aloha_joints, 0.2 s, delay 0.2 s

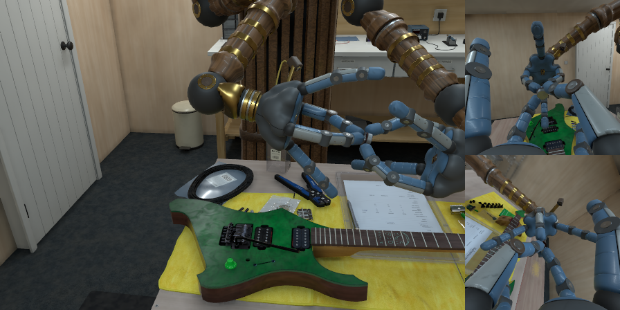R joints -44 110 125 86 133 100 144, 796 170 1225, 13 97 -21, 99 -14 1, 1, tips 0 -10 178, 115 0 177, -1 11 179, -129 0 171. L joints 39 60 -58 53 -29 93 -135, 799 202 1215, -12 -97 23, -73 24 64, 17, tips 0 18 178, 128 0 172, 0 -19 178, -128 0 172. Torso joints 383. Camera 1503 80 1532, -88 -17 -45, -17 99 -4
[0.684, 1.046, -1.004, 0.925, -0.513, 1.618, -2.349, 0.09, 0.000, 0.018, 0.178, 0.128, 0.000, 0.172, 0.000, -0.019, 0.178, -0.128, 0.000, 0.172, -0.764, 1.912, 2.190, 1.492, 2.320, 1.750, 2.513, 0.01, 0.000, -0.010, 0.178, 0.115, 0.000, 0.177, -0.001, 0.011, 0.179, -0.129, 0.000, 0.171, 0.383]

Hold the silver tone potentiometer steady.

[0.684, 1.046, -1.004, 0.925, -0.514, 1.618, -2.349, 0.01, 0.000, 0.008, 0.173, 0.128, 0.000, 0.172, 0.000, -0.002, 0.169, -0.128, 0.000, 0.172, -0.764, 1.913, 2.190, 1.493, 2.319, 1.751, 2.512, 0.03, 0.000, -0.013, 0.177, 0.116, 0.000, 0.177, -0.001, 0.014, 0.178, -0.130, 0.000, 0.170, 0.383]
